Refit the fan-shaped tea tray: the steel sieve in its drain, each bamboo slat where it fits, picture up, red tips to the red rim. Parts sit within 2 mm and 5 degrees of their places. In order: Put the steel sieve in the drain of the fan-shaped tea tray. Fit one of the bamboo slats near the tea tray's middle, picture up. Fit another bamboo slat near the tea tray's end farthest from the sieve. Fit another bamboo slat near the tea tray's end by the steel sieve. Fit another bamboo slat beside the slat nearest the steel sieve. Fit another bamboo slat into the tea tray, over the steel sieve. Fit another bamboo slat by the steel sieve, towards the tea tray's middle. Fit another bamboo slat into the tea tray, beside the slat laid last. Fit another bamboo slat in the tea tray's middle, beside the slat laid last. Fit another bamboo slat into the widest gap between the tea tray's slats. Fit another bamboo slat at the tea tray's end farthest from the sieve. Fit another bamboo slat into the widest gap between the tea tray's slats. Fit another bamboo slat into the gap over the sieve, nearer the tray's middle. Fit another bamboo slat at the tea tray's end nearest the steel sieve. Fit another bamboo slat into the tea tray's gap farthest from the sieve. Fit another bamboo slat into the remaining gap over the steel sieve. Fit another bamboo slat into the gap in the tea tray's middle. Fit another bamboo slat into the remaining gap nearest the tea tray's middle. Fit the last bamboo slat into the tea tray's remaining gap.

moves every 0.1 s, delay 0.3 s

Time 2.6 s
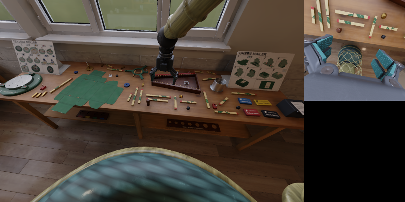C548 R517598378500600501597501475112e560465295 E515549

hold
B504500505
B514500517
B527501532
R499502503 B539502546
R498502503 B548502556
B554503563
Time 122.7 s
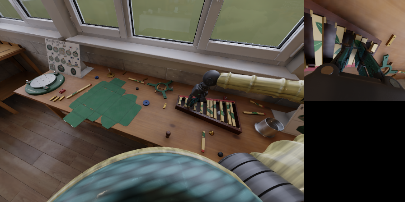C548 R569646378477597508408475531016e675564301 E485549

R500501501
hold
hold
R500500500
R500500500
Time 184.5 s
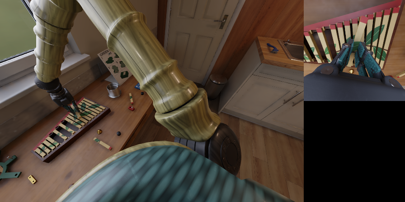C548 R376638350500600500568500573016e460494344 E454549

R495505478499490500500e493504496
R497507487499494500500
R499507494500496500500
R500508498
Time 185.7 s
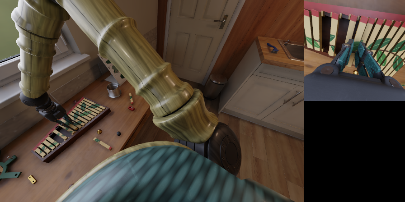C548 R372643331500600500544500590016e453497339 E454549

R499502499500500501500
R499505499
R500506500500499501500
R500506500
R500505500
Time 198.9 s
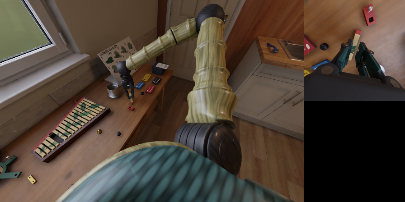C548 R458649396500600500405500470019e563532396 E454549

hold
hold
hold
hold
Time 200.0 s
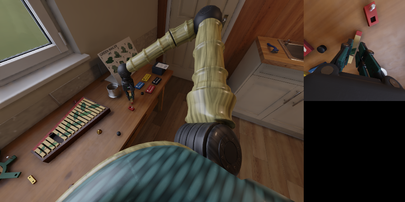C548 R458653396500600500404500471019e560533397 E454549

R500503499
hold
R500500500500500500491
hold
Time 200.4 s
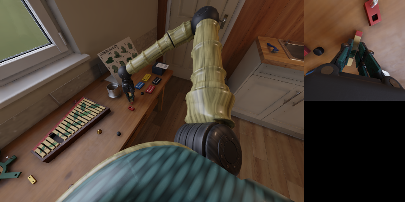C548 R458656396500600500404500472019e559534397 E454549

hold
hold
hold
hold
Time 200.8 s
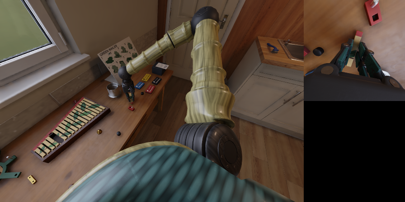C548 R458656397500600500404500472019e559534397 E454549

R500498499
R500491499500500500494e506500499
R499483499e508497498
R495473496500502500500e505491496
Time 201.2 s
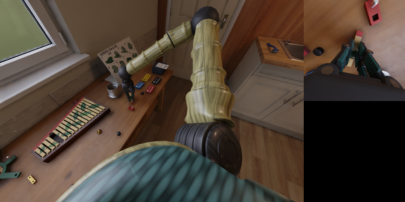C548 R458656397500600500404500472016e559534397 E454549

R490467491500505500500e500486495
R479468483500513500500e485479495
R469473475500521499500e469476497
R462482470500525499500e458477497
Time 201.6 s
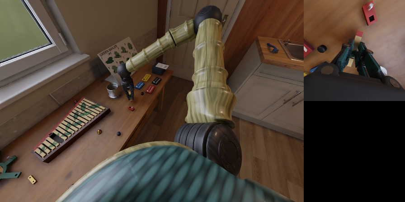C549 R457649396500600500404500473016e562532396 E454549

R460490468500526500500e453480497
R460495467500527500500e451482496
R460497467500527501500e448484493
R459499467500526501500e448485491
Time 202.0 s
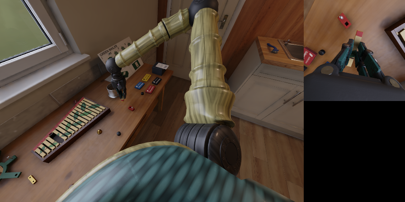C548 R445638386500600500400500501016e550522395 E454549

R460500466500526501500e448487489
R460500467500526500500e448488487
R460499467500527500500e449489484
R460499467501527501500e450490481
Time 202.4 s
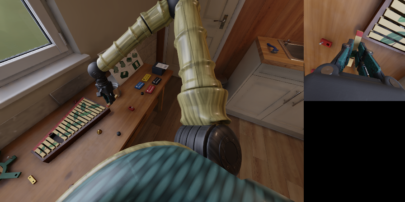C548 R428636371500600500409500541016e527514391 E454549

R459500466501526501500
R459500467500526500500
R459500467500526501500e453493475
R460499467500526501500e456494474
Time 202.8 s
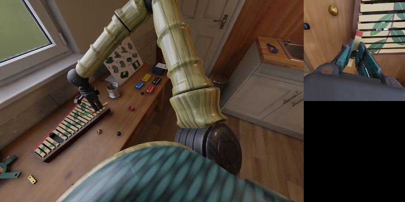C548 R410636356500600500433500574016e503509384 E454549

R460499467500527501500e456494471
R460499467500527501500e457495469
R460500467500526500500e458497468
R461500468500525500500e461498467
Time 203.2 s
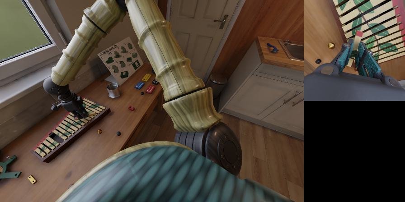C548 R392636341500600500467500594016e482505372 E454549

R462500469501525501500e464499466
R467500473501522501500
R472501477500518501500
R479505483500514501500
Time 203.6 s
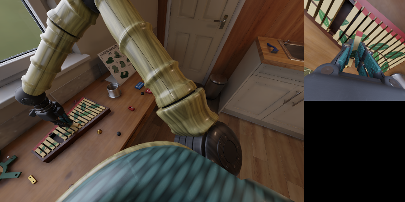C548 R374636326501600500507500600016e463504357 E454549

R485508488500511500500
R491509493500508500500
R496509497500505501500
R499509499
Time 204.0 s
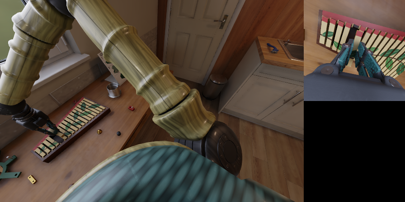C548 R361638315500600500537500593016e449505343 E454549

R500508499500501500500
R500505499
hold
hold
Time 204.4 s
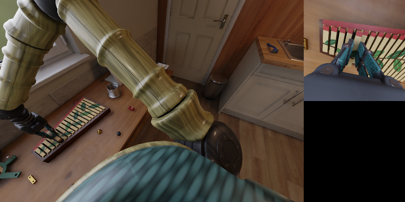C548 R359642313500600500543500590016e446507341 E454549

hold
R500500500
hold
hold
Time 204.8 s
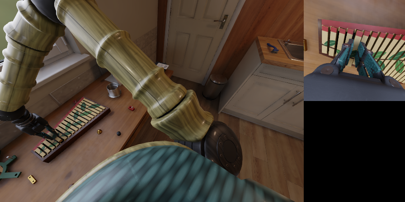C548 R359643313500600500544500590016e446507341 E454549

R500502500
R500505500500499501500e499504503
R500506500e499504503
R500506500e498503501
R501505499e498503500
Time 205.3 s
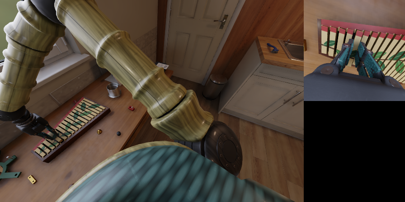C548 R359644313500600500543500590016e446507341 E454549

R501504499
hold
hold
R500500500500500500510
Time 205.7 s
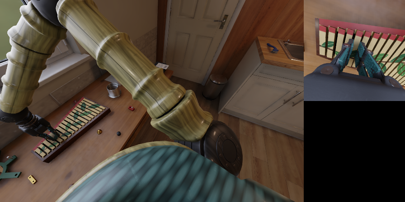C548 R360646313499600500543500590016e445509342 E454549

R500500500500500500503
R500499499
R500494499
R500486500
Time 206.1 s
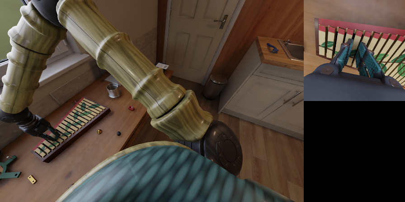C548 R360646313499600500543500590025e445509342 E454549

R500476500
R500469500500500499540
R500463500500500499540e515483503
R500460500500500500540e517483504
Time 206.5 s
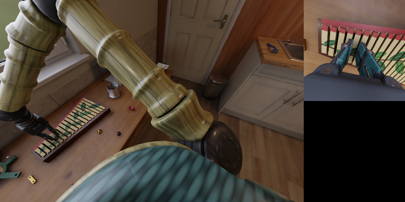C548 R360642313499600500543500590019e446507342 E454549

R500464500500500500540
R500472500500500499540
R499483500500500499540
R499493500
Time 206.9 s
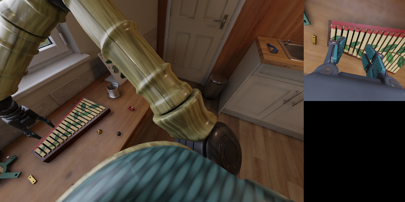C548 R360624313499600500543500590072e454498342 E454549

R500498500
hold
hold
hold
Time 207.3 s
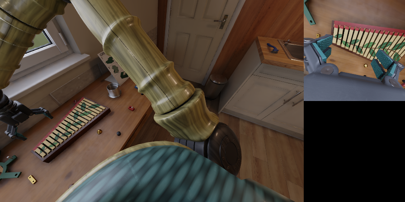C548 R360619313500600500543500590112e456496341 E454549

hold
hold
hold
hold
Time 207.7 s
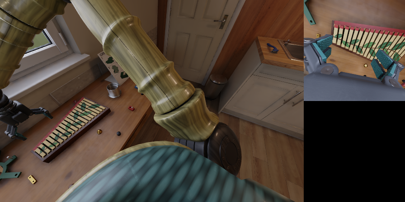C548 R360619313500600500543500590112e456496341 E454549

hold
hold
hold
hold
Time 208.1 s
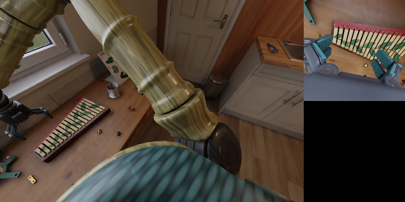C548 R360619313500600500543500590112e456496342 E454549

done
